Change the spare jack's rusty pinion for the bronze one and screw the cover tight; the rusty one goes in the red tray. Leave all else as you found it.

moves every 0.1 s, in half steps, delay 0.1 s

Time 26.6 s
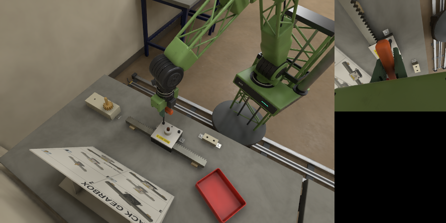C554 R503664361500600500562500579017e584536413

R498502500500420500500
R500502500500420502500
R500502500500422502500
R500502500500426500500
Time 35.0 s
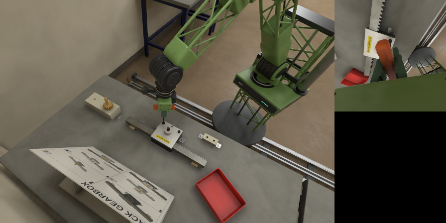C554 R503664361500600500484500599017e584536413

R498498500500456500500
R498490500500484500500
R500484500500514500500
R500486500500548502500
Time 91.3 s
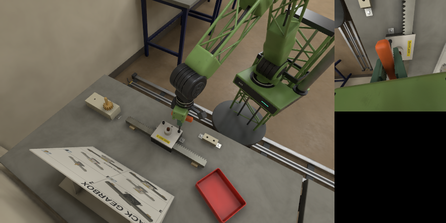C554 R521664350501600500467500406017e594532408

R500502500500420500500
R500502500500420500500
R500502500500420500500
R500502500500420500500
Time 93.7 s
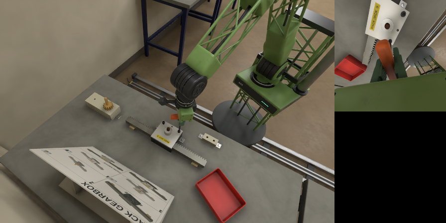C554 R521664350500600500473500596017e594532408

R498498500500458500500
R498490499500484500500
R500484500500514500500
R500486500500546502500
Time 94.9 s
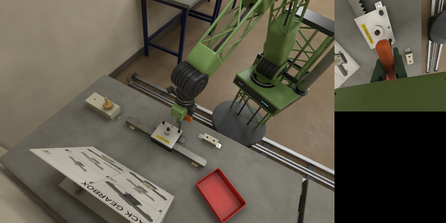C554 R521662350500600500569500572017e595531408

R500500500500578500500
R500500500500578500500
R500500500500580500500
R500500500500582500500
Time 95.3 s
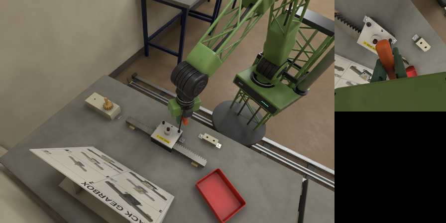C554 R521662350500600501596500527017e595531408

R500500500500582500500
R500500500500582500500
R500500500500582500500
R500498500500582500500
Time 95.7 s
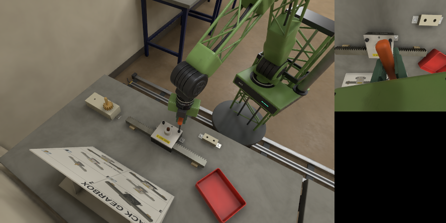C554 R521662350500600501591500458017e595532408

R500500500500580500500
R500500500500580500500
R500500500500582500500
R500500500500582500500
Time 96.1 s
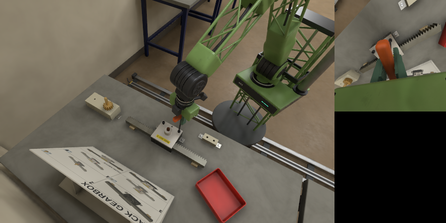C554 R521662350501600501549500413017e595532408

R500500500500582500500
R500500500500582500500
R500498500498582500500
R500500500498580500500
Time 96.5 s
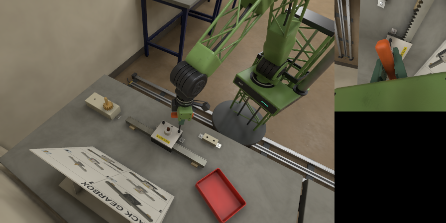C554 R521662350501600500496500400017e595532408

R500500500500578500500
R500500498500578500500
R500498500500578500500
R500498500500578500500
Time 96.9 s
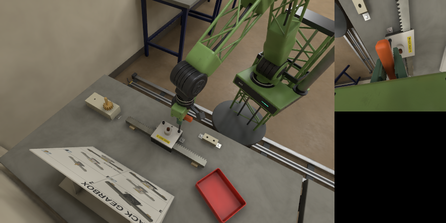C554 R521662350500600499440500420017e595531409

R500500500500578500500
R500500500500578500500
R500500500500580500500
R500500500500580500500
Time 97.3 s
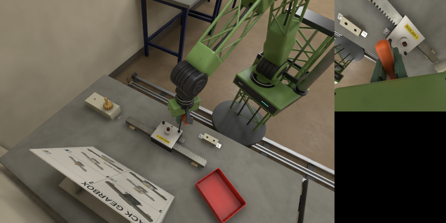C554 R521662350500600499403500476017e595531409

R500500500500578500500
R500502500500556500500
R500510500500526500500
R500512500
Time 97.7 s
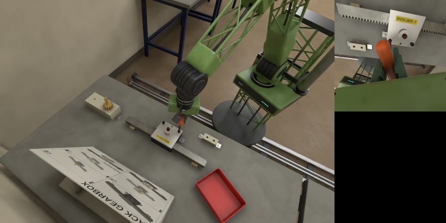C554 R521663350500600499401500517017e595532409

R500510500
hold
hold
R500502500500494500500
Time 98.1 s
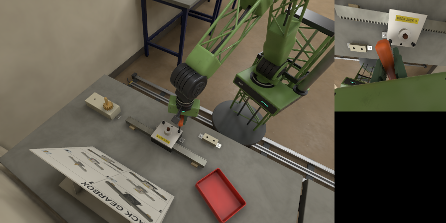C554 R521664350500600499401500517017e594532408

R500502500500466500500
R500502500500436500500
R500502500500422500500
R500502500500418500500
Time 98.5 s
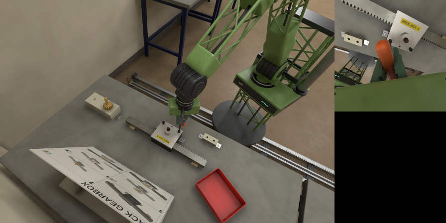C554 R521664350500600499403500477017e594532408

R500502500500420500500
R500502500500420500500
R500502500500420500500
R500502500500420500500
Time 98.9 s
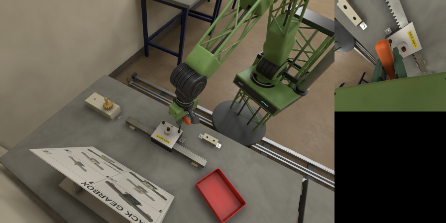C554 R521664350501600500434500425017e594532408

R500502500500420500500
R500502500500420500500
R500502500500420500500
R500502500500420500500
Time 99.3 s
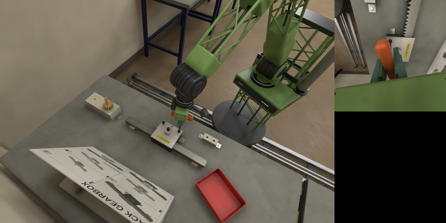C554 R521664350501600500489500401017e594532408

R500502500500420500500
R500502500500420500500
R500502500500420500500
R500502500500420500500
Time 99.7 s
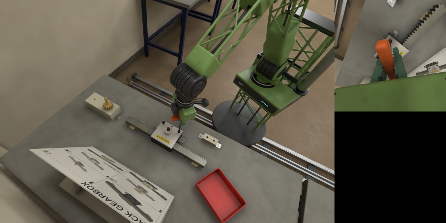C554 R521664350501600500542500409017e594532408

R500502500500420500500
R500502500500420500500
R500502500500420500500
R500502500500420500500
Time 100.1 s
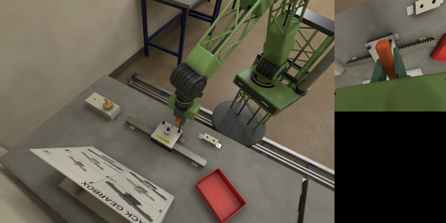C554 R521664350501600500590500456017e594532408

R500502500500420500500
R500502500500420500500
R500502500500420500500
R500502500500420500500
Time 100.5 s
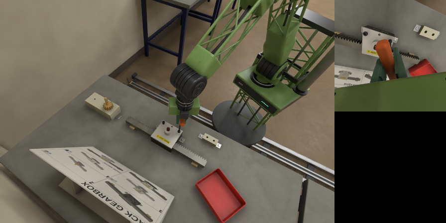C554 R521664350500600500600500509017e594532408

R500502500500420502500
R500502500500420502500
R498502500500420500500
R498502500500420500500
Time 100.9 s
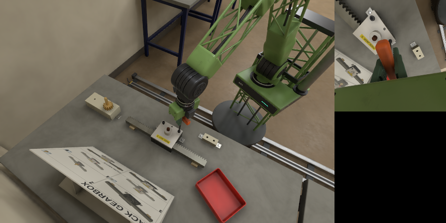C554 R521664350500600500571500570017e594532408

R498502500500420500500
R500502500500420502500
R500502500500420500500
R500502500500420500500
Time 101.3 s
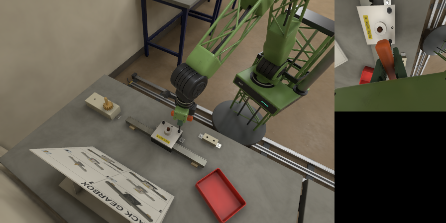C554 R521664350500600500517500598017e594532408

R498502500500420500500
R500502500500426500500
R500502500500438500500
R500498500500456502500
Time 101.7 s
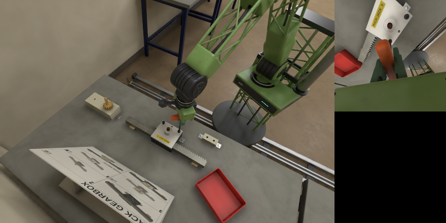C554 R521664350500600500463500593017e594532408

R500490500500484500500
R500484500500514500500
R500488500500548500500
R500496498500570500500
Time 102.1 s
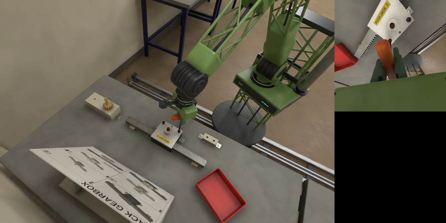C554 R521662350500600500472500596017e595531409

R498500499500578500500
R500498500500578500500
R500498502500578500500
R500500500500578500500
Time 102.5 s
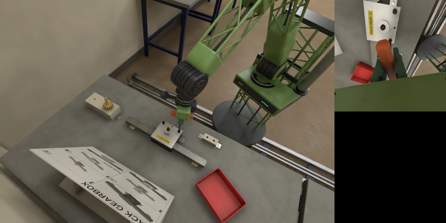C554 R521661350500600500530500595017e595531409

R500500500500578500500
R500500500500578500500
R500500500500578500500
R500500500500580500500
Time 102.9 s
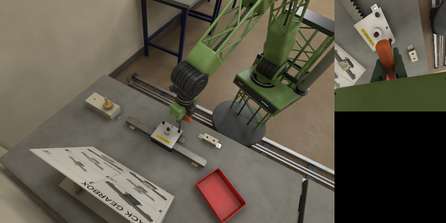C554 R521661350500600500579500561017e595531409

R500500500500580500500
R500498500500580500500
R500500500500580500500
R500500500500582500500
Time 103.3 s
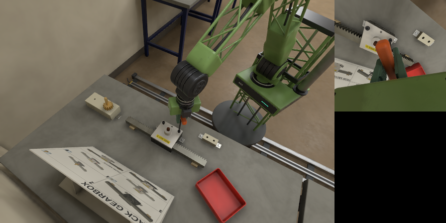C554 R521661350500600500599500512017e595531409

R500500500500582500500
R500500500500582500500
R500500500500582500500
R500500500500582498500
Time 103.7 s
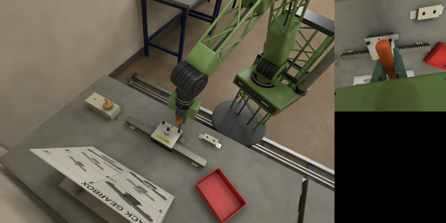C554 R521662350500600500583500444017e595531408

R500500500500582498500
R500500500500580500500
R500500500500580500500
R500500500500582500500
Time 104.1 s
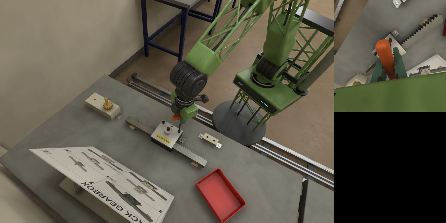C554 R521662350501600500535500406017e595532409

R500500500500582500500
R502498500500582500500
R500498500500582500500
R500500500500582500500
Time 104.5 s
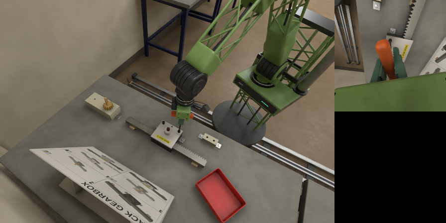C554 R521661350501600500481500402017e595531409

R500500500500580500500
R500500500500578500500
R500500500500578500500
R500500500500580500500
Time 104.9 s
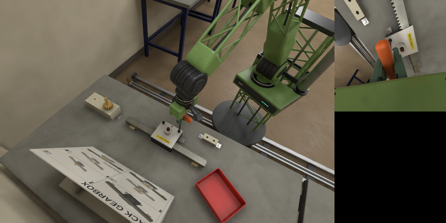C554 R521662350500600499423500437017e595531409

R500498500500580500500
R500498500500578500500
R500500500500578500500
R500500500500578500500
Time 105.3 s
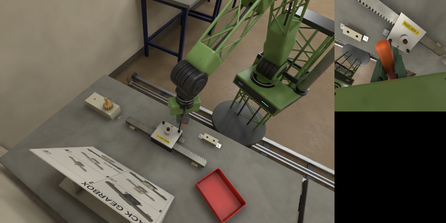C554 R521661350500600499400500492017e595531409

R500504500500554500500
R500510500500522500500
R500512500
R500510500
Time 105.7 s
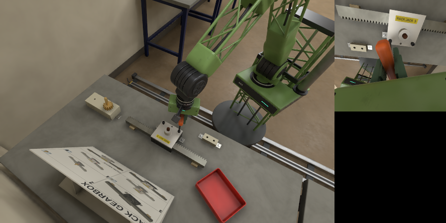C554 R521663350500600499401500517017e594532408

hold
hold
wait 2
R500502500500466500500
R500502500500432500500
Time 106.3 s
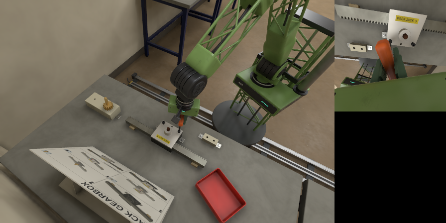C554 R521664350500600499401500513017e594532408

R500502500500422500500
R500502500500420500500
R500500500500420500500
R500502500500420500500
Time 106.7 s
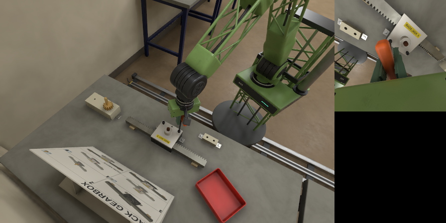C554 R521664350500600499411500455017e594532408

R500502500500420500500
R500502500500420500500
R500502500500420500500
R500502500500420500500
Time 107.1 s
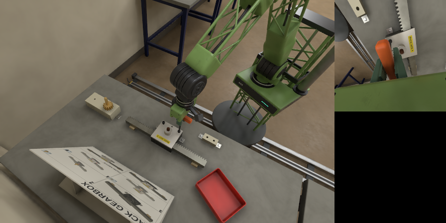C554 R521664350501600500446500416017e594532408

R500502500500420500500
R500502500500420500500
R500502500500420500500
R500502500500420500500
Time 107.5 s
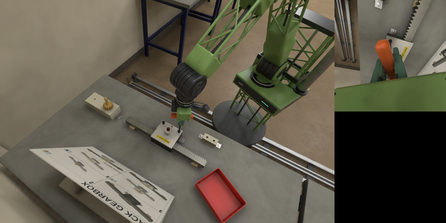C554 R521664350501600500512500401017e594532408

R500502500500420500500
R500502500500420500500
R500502500500420500500
R500502500500420500500
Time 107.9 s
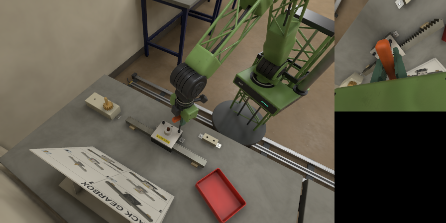C554 R521664350501600500567500426017e594532408

R500502500500420500500
R500502500500420500500
R500502500500420500500
R500502500500420502500
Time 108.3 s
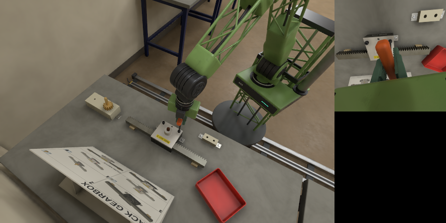C554 R521664350501600500596500471017e594532408

R500502500500420502500
R498502500500422500500
R498502500500422500500
R498502500500420500500
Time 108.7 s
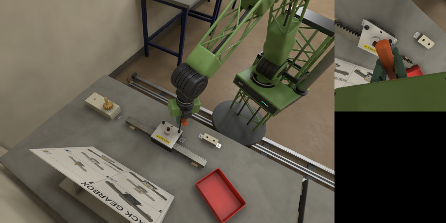C554 R521663350500600500592500538017e594532408

R500502500500420502500
R500502500500420502500
R500502500500420500500
R498502499500420500500
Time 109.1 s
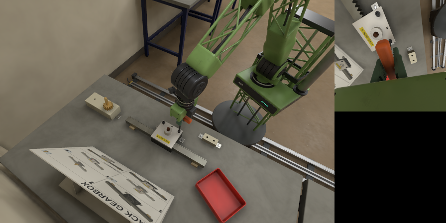C554 R521663350499600500553500585017e594532408

R498502500500420500500
R500502500500420502500
R500502500500420502500
R500502500500426500500
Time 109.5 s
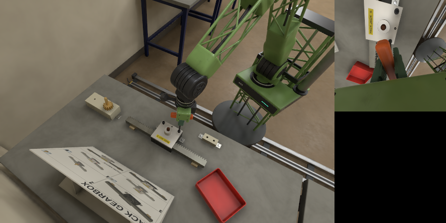C554 R521663350500600500502500600017e594532408

R498502500500438500500
R498498500500456500500
R500490500500484500500
R500484500500514500500
